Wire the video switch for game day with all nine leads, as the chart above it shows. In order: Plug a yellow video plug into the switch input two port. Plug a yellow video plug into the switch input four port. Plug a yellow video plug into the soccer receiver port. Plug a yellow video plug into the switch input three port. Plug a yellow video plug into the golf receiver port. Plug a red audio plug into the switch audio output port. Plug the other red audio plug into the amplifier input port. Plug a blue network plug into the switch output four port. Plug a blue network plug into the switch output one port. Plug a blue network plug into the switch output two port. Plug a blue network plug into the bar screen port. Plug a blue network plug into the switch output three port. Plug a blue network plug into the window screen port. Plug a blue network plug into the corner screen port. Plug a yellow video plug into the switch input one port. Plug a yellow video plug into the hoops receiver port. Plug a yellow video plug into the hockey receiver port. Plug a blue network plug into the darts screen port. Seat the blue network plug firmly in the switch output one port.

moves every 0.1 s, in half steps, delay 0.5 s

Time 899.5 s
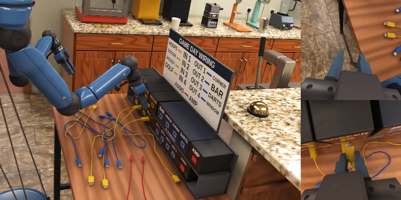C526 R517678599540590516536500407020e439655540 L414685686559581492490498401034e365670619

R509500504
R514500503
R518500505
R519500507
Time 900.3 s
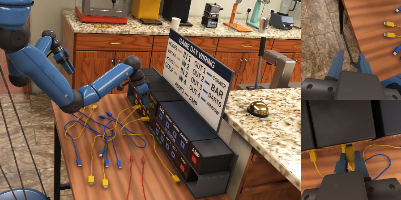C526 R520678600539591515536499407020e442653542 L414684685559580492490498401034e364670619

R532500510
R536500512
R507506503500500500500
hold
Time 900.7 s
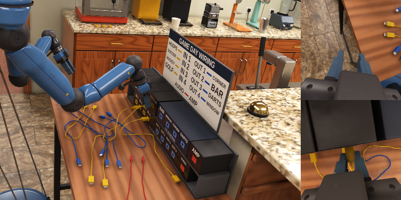C526 R521678601538591514536499407020e443652543 L413684685559580492490498401034e364670619

hold
hold
hold
hold
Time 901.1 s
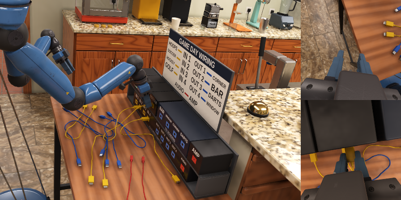C526 R521678601537592514536499407020e443651543 L413684685559580492490498401034e364670619

R507506503
R504506501500500500514
hold
hold
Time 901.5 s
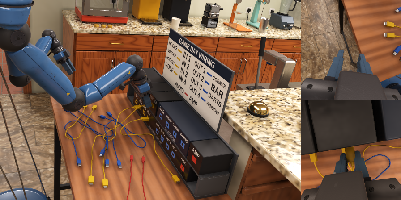C526 R521678601537592514536499407020e443651543 L414684685559580492490498401034e365670619

hold
hold
hold
R496496499
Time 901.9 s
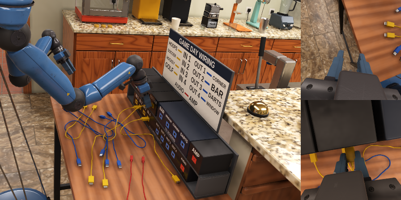C526 R521678601537592514536499407020e443652543 L414685686559581492490498401034e365670619

R488476493
R478460485502504501500
R474462466508516501500
R473476449513526501500
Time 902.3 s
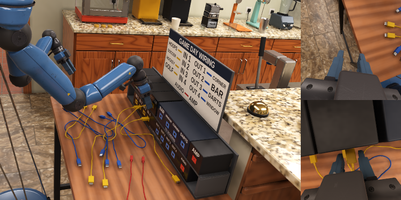C526 R521679601537592514536499407034e443652543 L414685686559581492490498401034e365670619

R474488439515530499500
R477494437517534500500
R477498437518534498500
R479498438516534498500
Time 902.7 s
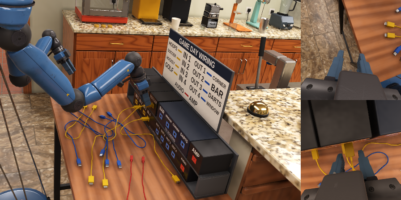C526 R516671596538591514528503404034e441653541 L414685686559581492490498401034e365670619

R479498438514534497500
R479498438515534495500
R478498440516532493500
R478496440514532492500
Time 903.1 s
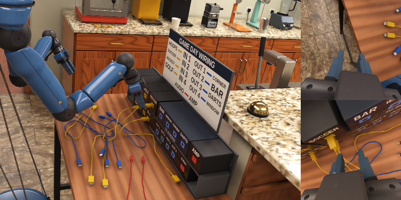C526 R512670583542589516507515401034e434661532 L414685686559581492490498401034e365670619

R479498438514534492500
R478498440514534491500
R480498441513534490500
R481498439513534490500
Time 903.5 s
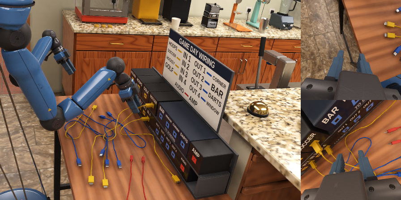C526 R506669568551585515480528406034e425666523 L414685686559581492490498401034e365670619

R479498438511534489500
R478496440511534487500
R478496440511534487500
R479498438510532487500
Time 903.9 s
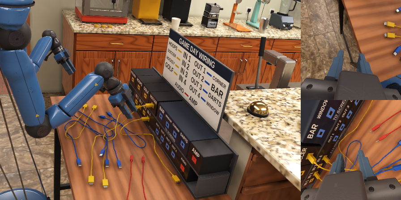C526 R502669554560580509459540418034e414669515 L414685686559581492490498401034e365670619

R481498439508532486500
R480498441508534486500
R478498440506534485500
R478496440506534483500
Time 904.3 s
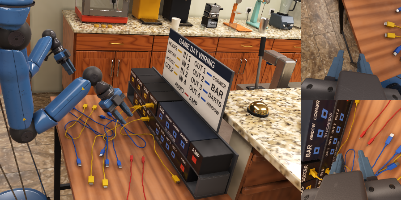C526 R497668543567574501445550433034e403671507 L414685686559581492490498401034e365670619

R480496441506534483500
R478498440504534484500
R475504437501534487500
R471512435500532494500
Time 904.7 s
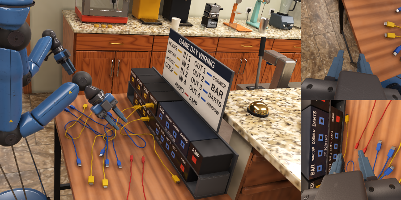C526 R493668529573567487437560451034e392670500 L414685686559581492490498401034e365670619

R471526448498524512500
R471540463495512528500
R474546477496504537500
R478546485498500538500
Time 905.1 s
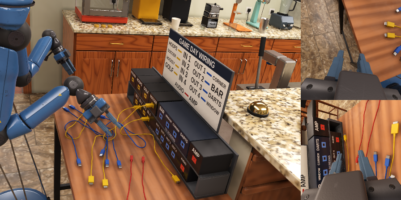C526 R488668515575559470434569471034e383668494 L414685686559581492490498401034e365670619

R478546485498498538500
R478544485498500538500
R477544487500502539500
R477544487500502539500
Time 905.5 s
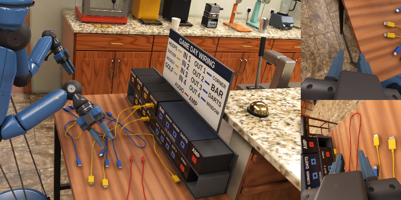C526 R481677506558571460418553477034e382668496 L414685686559581492490498401034e365670619

R478542485501502537500
R481538488502502533500
R484530492501502526500
R488520493500502517500
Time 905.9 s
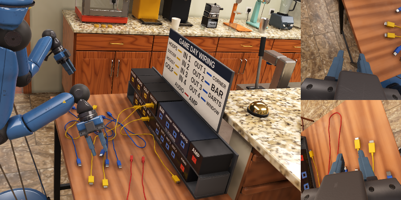C526 R476687503535585460407528477034e386670500 L414685686559581492490498401034e365670619

R493508495501500509500
hold
R500500500
hold
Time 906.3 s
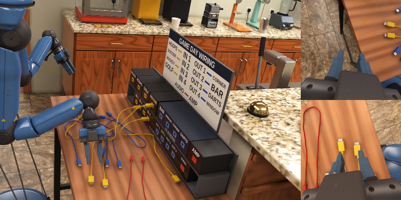C526 R472694501516590460403507478034e391670503 L414685686559581492490498401034e365670619

hold
hold
hold
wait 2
R498522495501506503500
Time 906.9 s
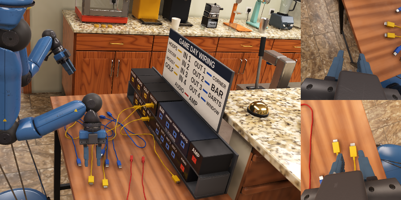C526 R471696500512591460402504478034e392670503 L414685686559581492490498401034e365670619

R497542490502510505500
R499552491502508505500
R500554494502508505500
R500544496
R499530497
R498516499
hold
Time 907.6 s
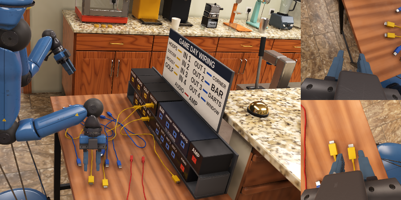C526 R471705498507592461401500484034e392670504 L414685686559581492490498401034e365670619

R500500500
R500500500500500500466
hold
hold
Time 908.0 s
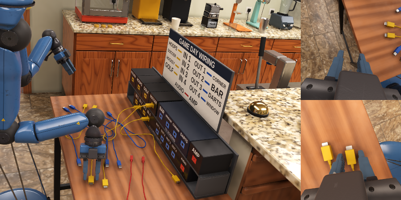C526 R471711498505592461401500486034e391670504 L414685686559581492490498401034e365670619

hold
hold
hold
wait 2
R501474503501500498500
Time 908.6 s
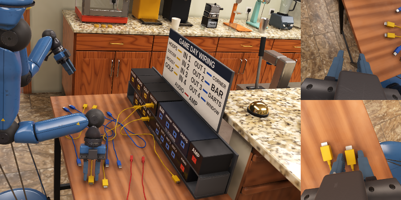C526 R471711498505592461401500486020e391670504 L414685686559581492490498401034e365670619

R507446505500498496500
R516426513498496484500
R527412523498496471500
R534404528498494465500
R537404532499492463500
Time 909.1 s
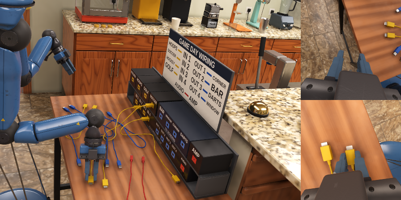C526 R471709498506592461401500486020e391670504 L414685686559581492490498401034e365670619

R538408540500488466500
R539414554501484470500
R537436570501474481500
R531460581501466492500
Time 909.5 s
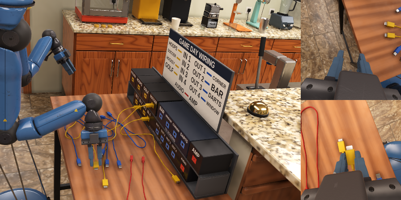C526 R478687503528588461404522481020e393670503 L414685686559581492490498401034e365670619

R525482585499464502500
R519496583499464508500
R518500580498462510500
R518500580496462509500
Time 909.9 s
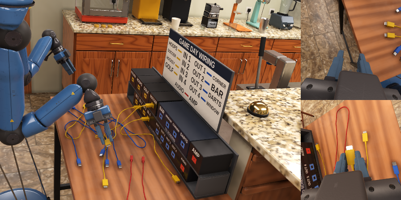C526 R486671517549581468414539467020e399671505 L414685686559581492490498401034e365670619

R518500582495464509500
R518500582495464509500
R518500580495464507500
R518500580495464507500
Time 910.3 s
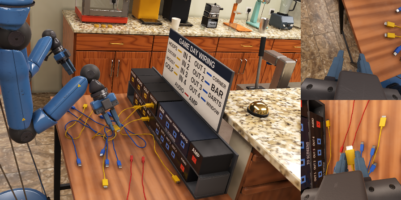C526 R490670533552583479423535446020e407671510 L414685686559581492490498401034e365670619

R518500580495464509500
R516500579493464508500
R516500581493462506500
R518500582492462503500
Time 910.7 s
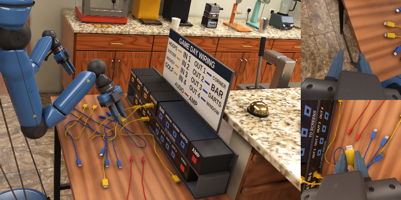C526 R494670551551585490440527425020e415669517 L414685686559581492490498401034e365670619

R518500580492464503500
R518500580492464503500
R516498579492464503500
R516498579492464503500
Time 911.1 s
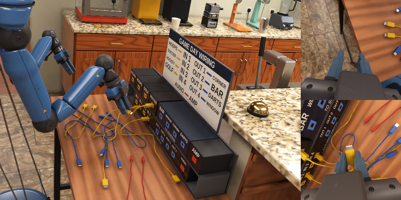C526 R498670572547588500465519408020e423666526 L414685686559581492490498401034e365670619

R518500582490464503500
R518500582491464501500
R518502580491464501500
R519510578492464499500
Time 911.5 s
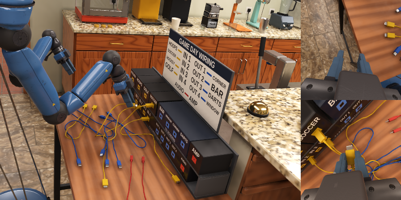C526 R502670587544589506488512401020e429661536 L414685686559581492490498401034e365670619

R516532569494468500500
R516556553494476498500
R513570533496486499500
R509574516500494500500
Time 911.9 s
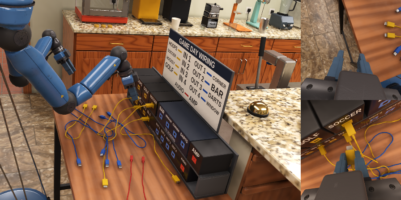C526 R506671606541591510516504401020e436654546 L414685686559581492490498401034e365670619

R506578507503498499500
R506576502503498499500
R506562502
R504546501500500500500
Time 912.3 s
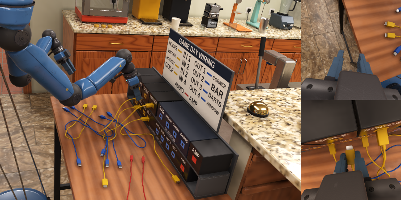C526 R509681618539591513534499406020e438650551 L414685686559581492490498401034e365670619

R502524501
R500506500
hold
hold
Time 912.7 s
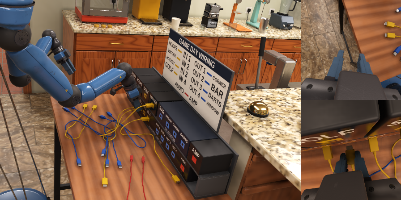C526 R511697619539591515536500407020e437651549 L414685686559581492490498401034e365670619

hold
hold
R504498501
R507496503500498500500
R509496504
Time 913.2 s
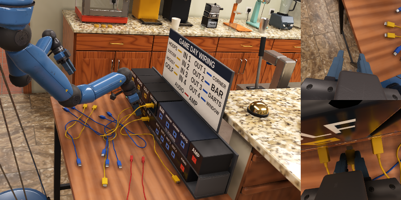C526 R511701620539591515536500407020e437651550 L414685686559581492490498401034e365670619

R509498504
R509498504
R511498504
R515500506
R518500505
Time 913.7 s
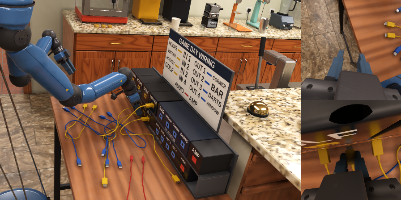C526 R512700620539591515536500407020e438650550 L414685686559581492490498401034e365670619

R519500505
R523500507
R527500508
R524500509
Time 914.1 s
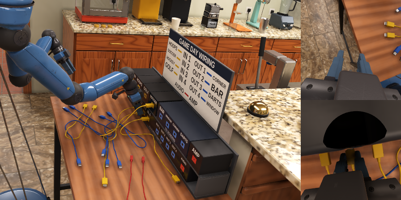C526 R513700621538591514536500407020e440648551 L414684685559580492490498401034e365670619

R529500509
R532500510
R507506503499500502500
hold
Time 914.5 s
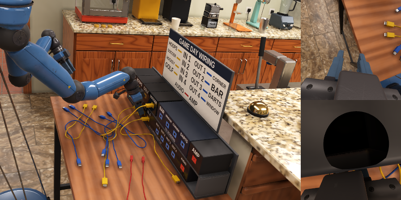C526 R515700621537592514536500407020e441647553 L413684685559580492490498401034e364670619

hold
R507506503
hold
hold
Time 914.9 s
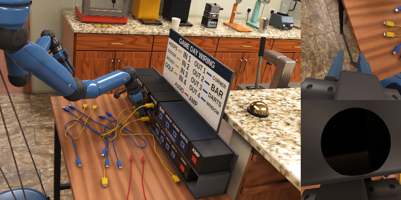C526 R515700621536592513536499407020e442646553 L413684685559580492490498401034e364670619

hold
R504506501
R502506501501500498514
hold
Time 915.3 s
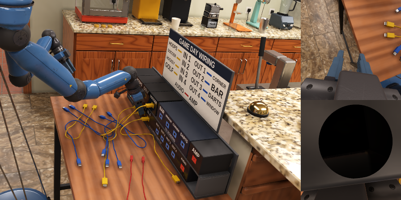C526 R515700621535593513536499407020e442646553 L414684685559580492490498401034e365670619

hold
R500504500
R498494499
R489476496
R482454491
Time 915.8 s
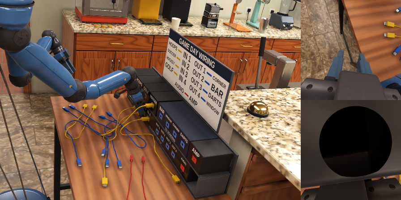C526 R515700621536592513536499407026e441647553 L414685686559581492490498401034e365670619

R486430486502502501500
R496410483501506503500
R507402477500510504500
R515406467500516504480
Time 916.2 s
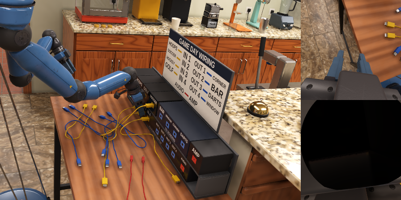C526 R514699621536592513536499407034e441647552 L414685686559581492490498401034e365670619

R524432445502524507500
R530460428503532510500
R532482418505536510500
R531494415505536508500
